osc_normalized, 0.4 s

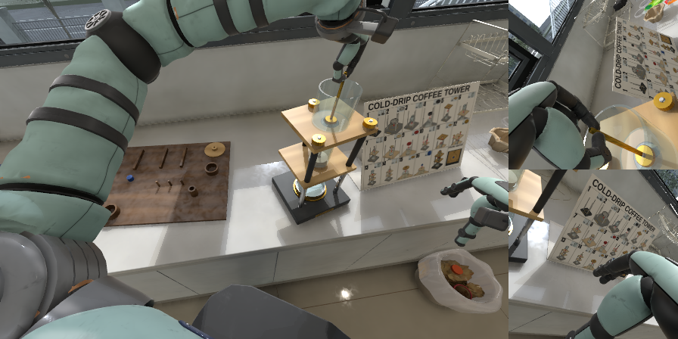R 398 -227 1053, 0 0 -100, 100 0 0, 81, tips 13 -10 103, 18 89 104, 3 90 105. L 546 17 1190, 7 -2 -100, -94 34 -8, 0, tips 14 -29 91, 16 -45 92, 6 -38 52. Base. Head 22 45. Camera 123 30 1384, 58 27 -77, 37 -93 -4

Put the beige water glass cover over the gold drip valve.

[0.000, 0.000, 0.000, 0.000, 0.000, 0.000, -1.00, 0.000, 0.000, 0.000, 0.000, 0.000, 0.000, 0.000, 0.000, 0.000, 0.000, 0.000, 0.000, 0.000, 0.000, 0.000, 0.71, -0.001, 0.037, 0.002, -0.007, -0.066, 0.001, 0.000, 0.009, 0.033, 0.000, 0.000, 0.000, 0.000, 0.000]
